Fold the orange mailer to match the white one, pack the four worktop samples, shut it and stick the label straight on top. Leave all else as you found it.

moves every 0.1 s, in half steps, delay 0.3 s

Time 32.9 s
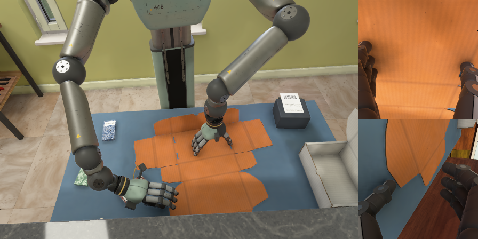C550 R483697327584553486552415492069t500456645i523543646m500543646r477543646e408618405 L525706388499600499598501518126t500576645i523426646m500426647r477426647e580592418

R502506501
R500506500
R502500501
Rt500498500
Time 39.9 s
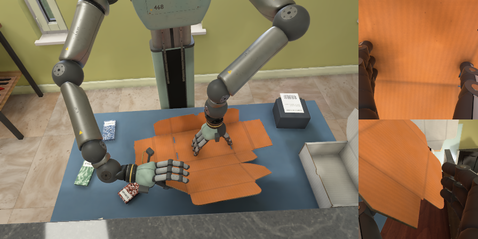C550 R496674341599512496512401499072t500453644i523543646m500543646r477543646e399625413 L525706388499600500598501518126t500576645i523427647m500426647r477426647e580592418

R484460580502474490500 Lt500482506r500502501
R491474561502478496500 Lm500504501
R497490527 Lt500483505
hold
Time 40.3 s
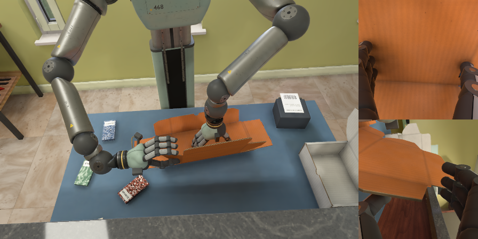C550 R490662358599497513497400499069t500456645i523543646m500543646r477543646e390624418 L525706388499600499598501518126t500576645i523427647m500426647r477426647e580592418

R503502499500498500500t500502501
Rt500501501 Li500509503
Rt500500501
R507508479502504501500
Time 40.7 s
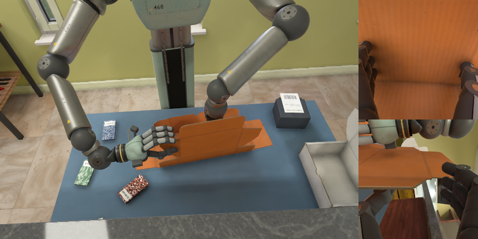C550 R490660362598496518496400500068t500458645i523543646m500543646r477543646e388623418 L525706388499600499598501518126t500576645i523427647m500426646r477426647e580592418

R514524443502512501500t500499500 Lt500483506i500508503
R521542417499516506500
R526554415499518517500t500498500
R527562423500520526500t500498500
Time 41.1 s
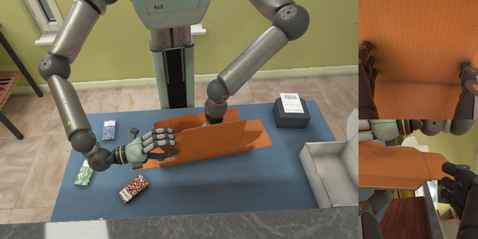C550 R491662356599496515496400499067t500458645i523543646m500543646r477543646e393624415 L525706388499600499598501518126t500576645i523426647m500426646r477426647e580592418

R526574431501520529500 Lm500503502
R519562452498516523500t500498499
R510532476
R501508492500504504500
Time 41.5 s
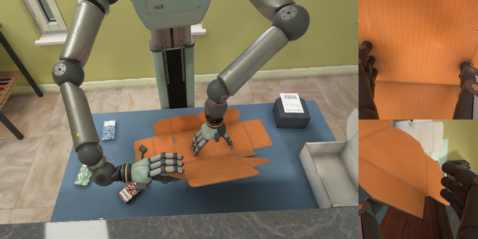C550 R496676340599512502512401499069t500456645i523543646m500543646r477543646e407624408 L525706388499600499598501518126t500575645i523426647m500426646r477426647e580592418

R501502498 Lt500484505
hold
Rt500501500 L502500501502502501500t500485505
L502500505502504501500
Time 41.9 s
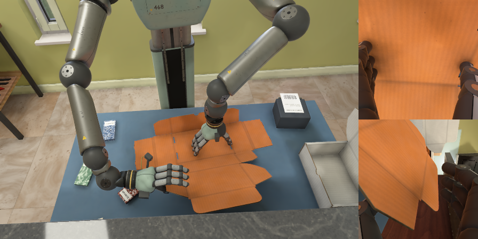C550 R497680337598517498517401499071t500455645i523543646m500543646r477543646e410624408 L525706388499600499598501518126t500575645i523426647m500426647r477426647e580592418

L499502508i500504501r500501500
L499494513t500494502i500498499m500499499r500499499
L513484515t500501498i500498498m500501499r500502499
L538474519t500502497i500501498m500504499r500505500
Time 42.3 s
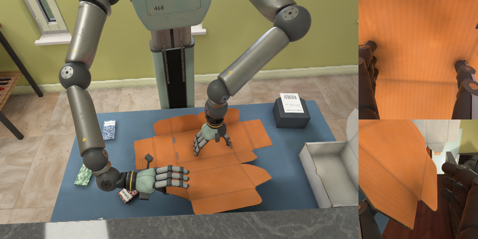C550 R497681336598517498517402499070t500455645i523543646m500543646r477543646e409624408 L525705388500600500599500517121t500567648i523432649m500428648r477428647e580591418

L562474523499504502500t500500496i500506499m500508499r500509500
Rt500501501 L577488527500512500500t500496497i500508499m500510499r500510500e560476528
L583498530500536500500t500495501i500502501m500502501r500504501
L580500531502570501500t500504499i500499499m500499499r500499499e556484536
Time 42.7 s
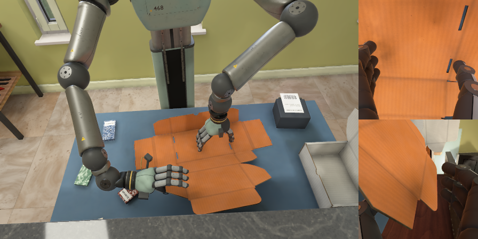C550 R497680336598517498517401499070t500455645i523543646m500543646r477543646e409624408 L532700392499600500599501515115t500566647i523434647m500433647r477433647e588588421

L580500531503590499500t500502499i500501499m500501499r500501499e557492540
L582502532501596498500t500499498m500503499r500503499e557502545
L583502530500598500500t500498500i500501500m500501500r500501500e560510553
L581500529502598501500t500487501i500506501m500506501r500506501e558508556
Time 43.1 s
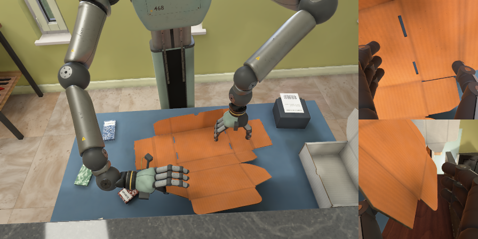C550 R497680336598517498517402499070t500455645i523543646m500543646r477543646e409624408 L550700398500600501595501470111t500565646i523437647m500437647r477437647e602584429

L577508529500600500500t500499500i500501500m500501500r500501500e547512551
L567520527500598500500t500498500i500502500m500502500r500502500e534516541
Rt500500499 L548526519500576500500t500504499i500499500m500499500r500498500e522520529
L523526508500538500500i500499500m500499500e506526511
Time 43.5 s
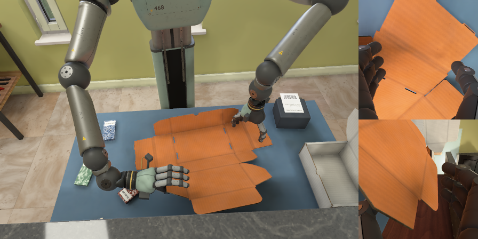C550 R497681336598517498517402499070t500455645i523543646m500543646r477543646e409624408 L568701404501600501550501413099t500558646i523441647m500441647r477442647e615585442

L504520502e499522502
hold
hold
hold
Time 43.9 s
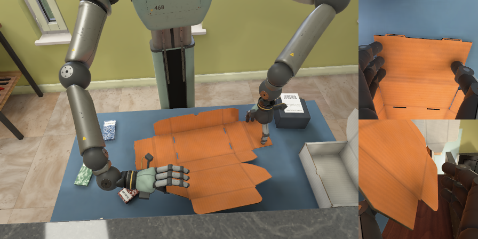C550 R497680336598517498517402499070t500455645i523543646m500543646r477543646e409624408 L575705406501600500517500401103t500561645i523440647m500440647r477440647e618589447

L497512503
L497516503t500502500
L498520504
L498522504
Lt500503500r500501500
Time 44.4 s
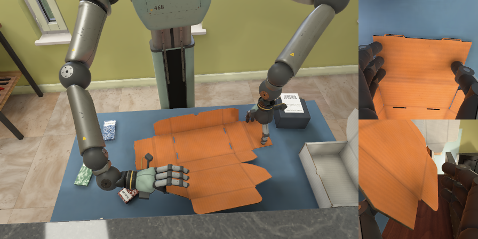C550 R497680336598517498517402499070t500455645i523543646m500543646r477543646e410624408 L575705406501600500517500401103t500561645i523440647m500440647r477440647e618589447

hold
hold
R492466529500492489500
R480434561502484477500 L498526504t500504500
R473430577501480472500
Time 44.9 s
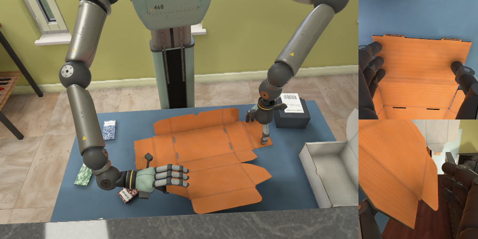C550 R497680336598517498517402499070t500455645i523543646m500543646r477543646e410624408 L575705406501600500517500401104t500561645i523440647m500440646r477439646e618589447

R475440583500478474500 Li500501500m500501500
R480450585503476484500t500500501 Lr500502501
R486460588501478494500 L498528504t500505500
R488472593501484498500t500501501
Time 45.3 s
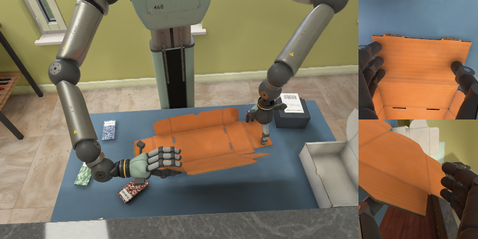C550 R492666352599499511499400500070t500455644i523543646m500543646r477543646e396624414 L575705406501600500517500401104t500561645i523440647m500440646r477439646e618589447

R486490597 Lm500501501
R489520594500498504500t500502500
R497550582498500510500
R514572567496500520500 Lt500505500m500501501
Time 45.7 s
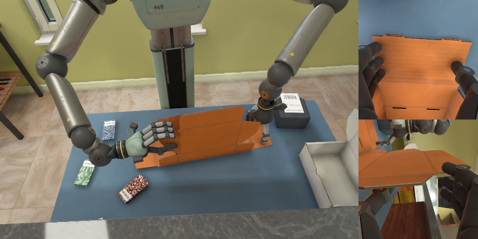C550 R488661375598497522497400499070t500455645i523543646m500543646r477543646e383624423 L575705406501600500517500401104t500561645i523440646m500440646r477439646e618589447

R531580549494498528500 Lr500502502
R539576526495498531500t500498500 Lt500505500
R544566504496500529500t500496500e527502473
R530548487496500524500t500495500 Lt500506499
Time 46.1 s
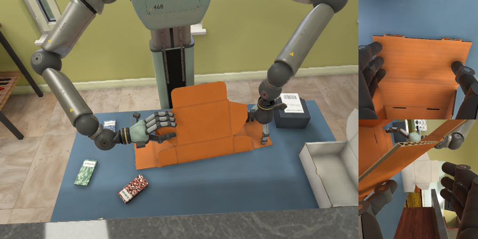C550 R489674387597511522511401503066t500460645i523543646m500543646r477543646e377625429 L575705406501600500517500401104t500561645i523440646m500440646r477440646e618589447

R514532482497500516500t500494500
R506520487t500491500 L498528504
R501518492498500504500t500489500
Rt500486500
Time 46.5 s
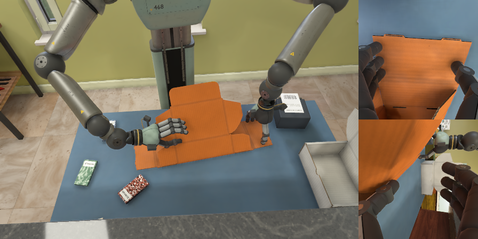C550 R496684387594528522527404506063t500463645i523543646m500543646r477543646e382624423 L575705406500600500517500401105t500562645i523440646m500440647r477440647e618589447

Rt500484500 Lt500503500
R499514493t500483500 Lt500502500r500501501
R496506498501498494500t500481499
R490492509501498487500t500480499 Lt500501500
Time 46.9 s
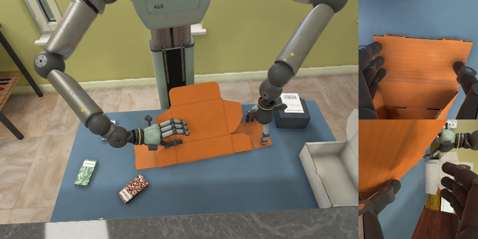C550 R496684386593531520530405506062t500463645i523543646m500543646r477543646e382624423 L575705406500600501517501401106t500564645i523440646m500441647r477440647e618589446

R480474515504498482500t500481498 L498528504
R469454515505498478500t500484498 Lt500501500r500502500
R466436503507500475500t500489499 Lm500501500
R464426482507500470500t500495499
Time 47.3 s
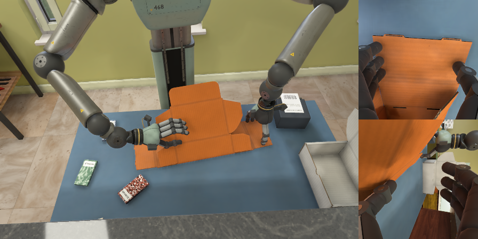C550 R494681387595525521524403506073t500452645i523543646m500543646r477543646e380624425 L575705406500600500517500401106t500563645i523440646m500439647r477439647e618589447

R471428461507500470500t500500501 Lt500501501
R490436434507500475500t500505501 Lt500500501
R506452417505498483500t500507501
R512476409t500509501 Li500499501m500501501r500503502
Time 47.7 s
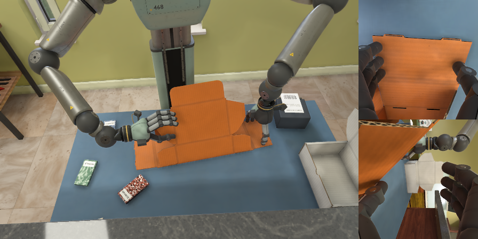C550 R487667384598505521505400501082t500443644i523543646m500543646r477543646e376623429 L575705406501600500517500401106t500563644i523440646m500440646r477439646e618589447

R503498409500506500500t500508500 Lt500499501
R481512413498518510500t500507500
R462520428497524516500 L498528505m500502501
R452520455498522519500
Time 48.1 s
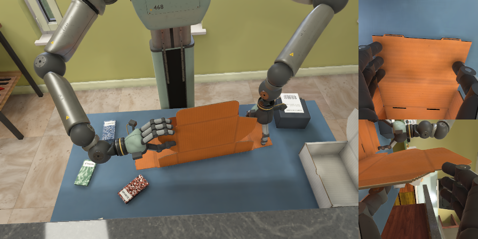C550 R488661365598497521497400499074t500451645i523543646m500543646r477543646e387623418 L575705406501600500517500401106t500562645i523440647m500439646r477439646e618589447

R452520475500520520500
R454520480500520520500 Lm500503500r500505501
R458522492513516519500
R462526512544512515500
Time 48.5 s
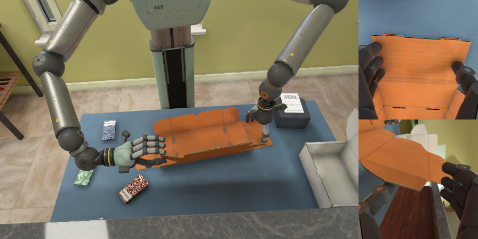C550 R478665354599510505510401500070t500455645i523543646m500543646r477543646e382620420 L575705406501600500517500401106t500562645i523440647m500439647r477439647e618589447

R466528527569510513500
R471528531577512514500e484494511 Lt500499500i500500499
R472524529577512514500e488492508 Lr500505501
R472522525575514513500e495496502 Lm500502501
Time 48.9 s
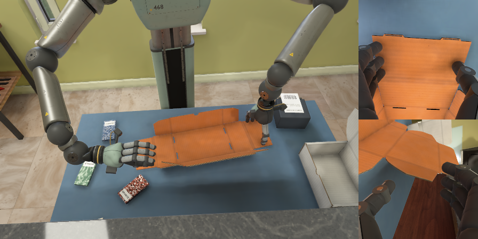C550 R469671355598522500521407470070t500455645i523543646m500543646r477543646e377620425 L575705406501600500517500401105t500563645i523440647m500440646r477439646e618589446

R477522518574516515500 Lt500498501
R483522514576516516500
R492524514575518518500 Lr500506502
R502526510573520519500 Lt500497501
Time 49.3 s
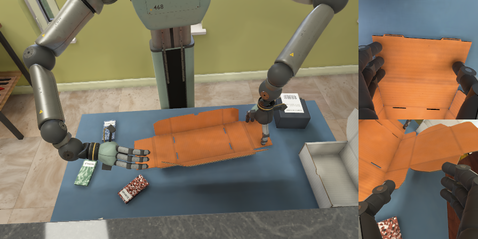C550 R463677360595531505523441423070t500455645i523543646m500543646r477543646e375619426 L575705406501600500517500401105t500563644i523440646m500440646r477439646e618589447

R514528508573522519500
R524530504573522519500 Li500500501
R530534502570522520500 Lt500497502
R531538503563522521500 Lr500507502
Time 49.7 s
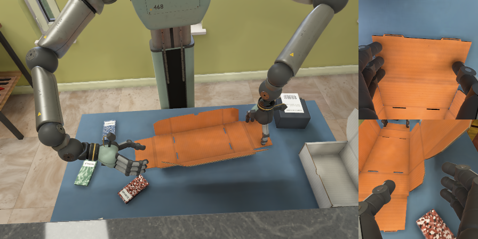C550 R462683363591539510513495401070t500455645i523543646m500543646r477543646e379621424 L575705406501600500517500401105t500563644i523440646m500440646r477439646e618589447

R528544506546518516500
R523550512523510508500
R515544515 Lt500497501
R507526510 Lr500508502
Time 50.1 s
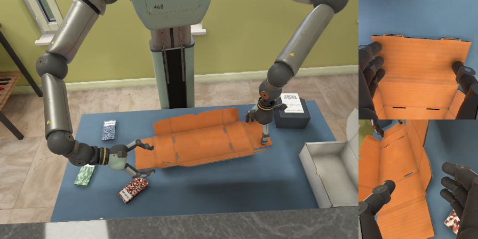C550 R468691364588546516496540408070t500455645i523543646m500543646r477543646e388625419 L575705406501600500517500401105t500562645i523440647m500440647r477439647e618589447

R502506501
hold
Lt500496501
hold
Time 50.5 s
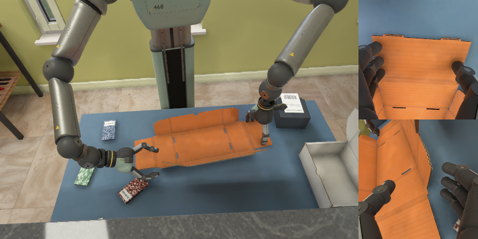C550 R470697366587546516494542409070t500455645i523543646m500543646r477543646e390627420 L575705406501600500517500401105t500562645i523440647m500440647r477439647e618589447

Lr500509502
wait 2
R542502510e503508503
R574504521
R553498543 Li500501500
R512488558 Lr500510502
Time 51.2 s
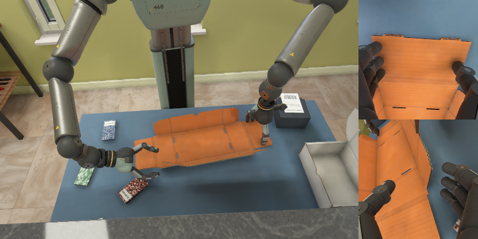C550 R473697367587546516494542409070t500455645i523543646m500543646r477543646e390628420 L575705406501600500517500401105t500562645i523440647m500440647r477439647e618589447

R496484555 Lt500496501m500503501
R501484546 Li500501500
R519484546500498500500
R534486548 Lt500495501r500511501
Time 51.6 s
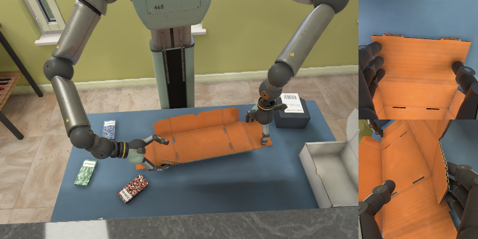C550 R479695378587546515494542409071t500455645i523544646m500544646r477544646e384632428 L575705406501600500517500401105t500562645i523440647m500440647r477439647e618589447

R547488542
R553492534
R547498518i500496500 Li500499500
R526504505t500498500i500498500m500502500r500502500 Lt500494501
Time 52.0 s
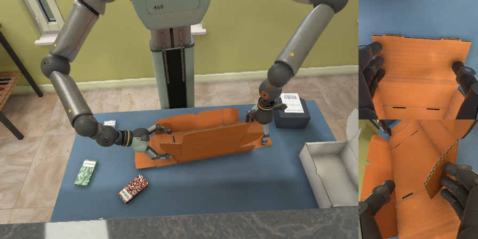C550 R485692387587547515494541409071t500455645i523546646m500543646r477543646e381634434 L575705406501600500517500401105t500563645i523440647m500440647r477440646e618589447

R475514498496500500500t500495500i500504500m500506500r500506500
R423524497488502501500t500491500i500510501m500509500r500509500 Lr500509502
R398520499471504501500t500489500i500515500m500511500r500511500e432466546
R393512499454504500500t500490500i500511500m500509500r500509500e420456563 Lt500494502
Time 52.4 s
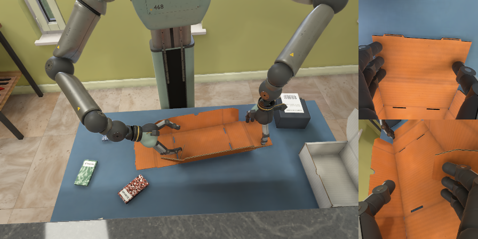C550 R488693389587547515494540409074t500454645i523544646m500545647r477545647e381636435 L575705406501600500517500401105t500562644i523440646m500440646r477440646e618589446

R395510504447504501500i500506500e422450573
R406514515445506502500i500501500e431452577
R435524544445506502500e441456579
R472530569450504504500
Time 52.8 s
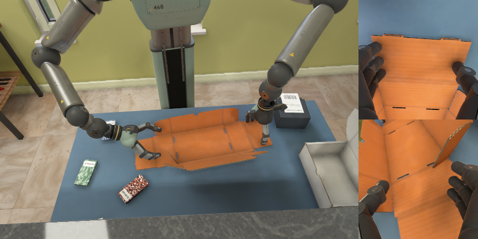C550 R465697388587549498491512401095t500443645i523557647m500556647r477556647e365627448 L575705406501600500517500401105t500562645i523439646m500440647r477440646e618589447

R527520558468504503500
R569506526 Lt500493502
R562500488 Li500501500r500508502
R530496461 L498530505
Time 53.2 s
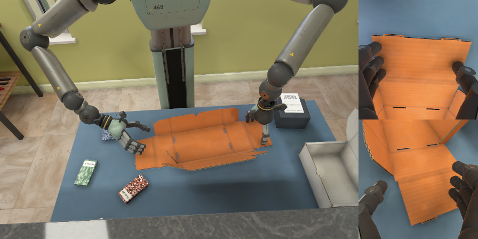C550 R458701399586547478488478403097t500442645i523557647m500557647r477557647e357621462 L575705406501600500517500401105t500563645i523439647m500440647r477441646e618590447

R515492450
R522490451
R535490450 Lt500493502
R548492456
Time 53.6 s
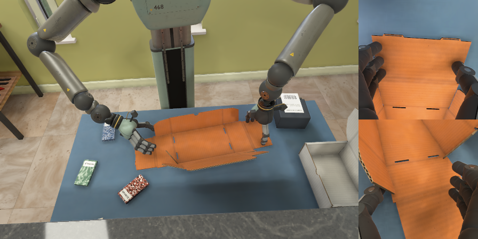C550 R467701393586546478487477403098t500441645i523557647m500557647r477557647e361627458 L575705406501600500517500401105t500562645i523440646m500440647r477440646e618589447

R559494469
R562496483t500502501
R553498495
R540500502
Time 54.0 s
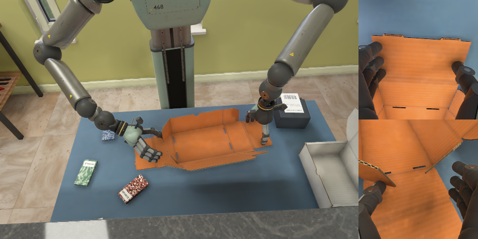C550 R476699384586546478487477403099t500440644i523557647m500557647r477557647e368633452 L575705406501600500517500401105t500562645i523440646m500440647r477440646e618589447

R535502511 L498528505r500508503
R529502513t500501500 Lt500493501
R526504516 Lm500504501
hold
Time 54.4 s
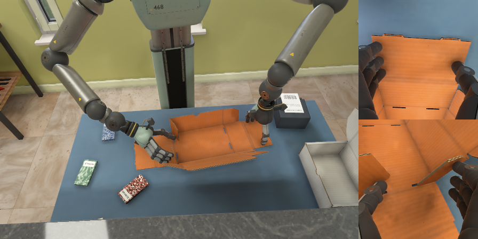C550 R485699384586546478487477403097t500442645i523557647m500557647r477557647e373638450 L575705405501600500517500401105t500562645i523440646m500439647r477440647e618589447

R472498494
R430490480t500499500e464460502 Lr500509502
R405486487
R408484501
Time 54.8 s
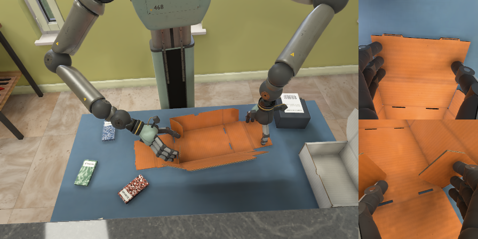C550 R486699386586547478487477403096t500443645i523557647m500557647r477557647e373638451 L575705405500600500517500401104t500561645i523440646m500440647r477439647e618589447

R443490506t500499500 Lm500504500
R481496503
Lr500509501
Lt500494502
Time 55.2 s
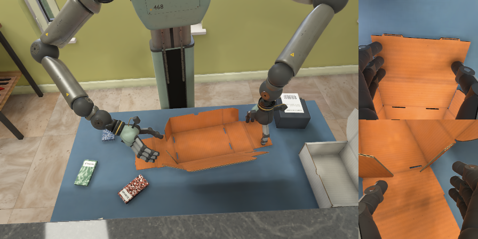C550 R468696385586547478487477403097t500442645i523557647m500557647r477557647e363628454 L575705405500600500517500401104t500561645i523440646m500440647r477440647e618589447

R504494500496496505500t500501500i500499500m500498500r500498500
R513466506480482526500t500505500i500495500m500495500r500495500 Lm500502501
R523436512461466549500
R528424515455454559500i500495500m500495500r500495500 L499514506i500499500m500501501
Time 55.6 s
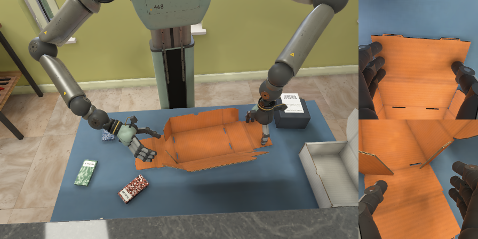C550 R468696385585547478488476404097t500442645i523557647m500556647r477556647e363627454 L575705405501600500517500401103t500562645i523440646m500441646r477440646e618589447

R536428518458448560500i500495500m500495500r500495500 L499500508
R550448520464444558500i500495500 L498490505m500500501
R567472523467440555500t500502500 L497482503501494498500t500495500i500502500m500502500r500504500
R574494521472436553500t500503500 L490460502502470501500t500497499i500506500m500505499r500501499
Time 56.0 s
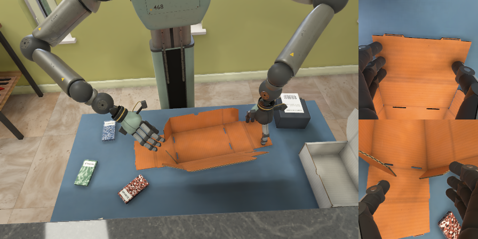C550 R474682388567572484532452418087t500446645i523551647m500551647r477551647e364620442 L575705406501600501517500401102t500561645i523440646m500442647r477444647e618589447

R578508521479432554500t500500499e654490364 L485442504503446503500t500495499i500509500m500508499r500503499
R583514521486430553500t500504500i500497500m500497500r500497500e664448365 L483436504504434502500t500493499i500511500m500509499r500506499
R583516519491428551500t500502500i500499500m500499500r500499500e681414376 L482436501503428503500t500492499i500511500m500505500r500504500
R582518518496426549500t500503500i500499500m500499500r500499500e690398405 L485456500503422512500t500492499i500505500m500506500r500505500
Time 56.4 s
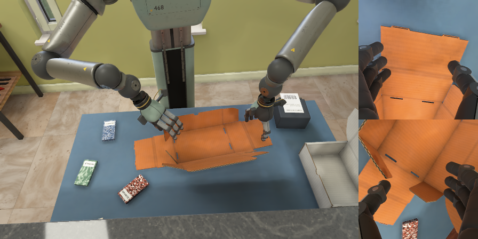C550 R488680392540591491581460457083t500448645i523548647m500548647r477548647e389622417 L573697406500600502537502407091t500555646i523445646m500447647r477449647e620586448

R577520519500428546500t500501500i500501500m500501500r500501500e693400438 L489478500503414523500t500494500i500505500m500506500r500505500
R547546512502454529500e634432474 L491490500507410529500t500498500i500504500
R516578507501482512500e566470494 L492490499510408531500t500504500i500501500m500501500r500501500
R497596503e525502502 L486490496515410531500t500501500i500502500m500501500r500501500
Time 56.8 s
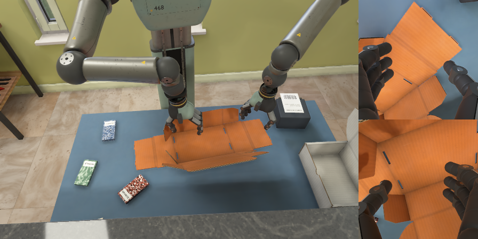C550 R505684396507600500599493510080t500450645i523547647m500547647r477547647e429602396 L570688406489599501582510444075t500547645i523454646m500454646r477455647e624585454

R493596501e518530508 L485492494519412530500t500497500
R495562502 L491494492525416533500t500491500i500505500m500505500r500505500
L495496491530416535500t500499500i500501500m500501500r500501500
R501502503t500501500 L497498492535418535500t500499500
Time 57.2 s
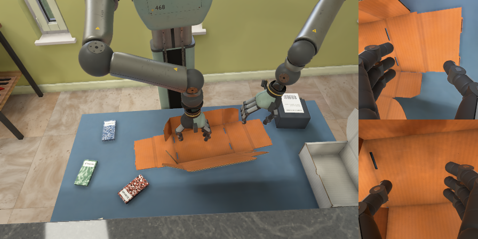C550 R507705396501600501598499518081t500450645i523547647m500548647r477548647e439600396 L567686404464593496591536518073t500547645i523457646m500457646r477457647e629588465

L498498490539420537500r500498500
L497500488542424538500e504516517
Rt500502500 L498502486547428538500e500516509
Rr500502500 L499502487553430539500
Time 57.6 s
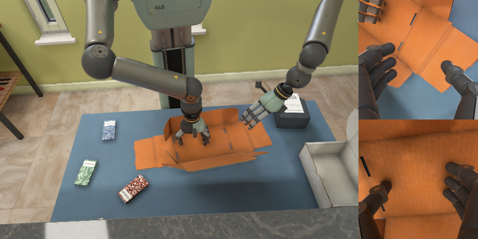C550 R507706396501600501598499518081t500449645i523547647m500548647r477547646e439602396 L567685402445583492557544569069t500545645i523458646m500458646r477458647e631592472

L499502487557434540500
Rt500502500r500502501 L499504488558438541500
Rr500503501 L499504488563442541500
L499504487567446542500
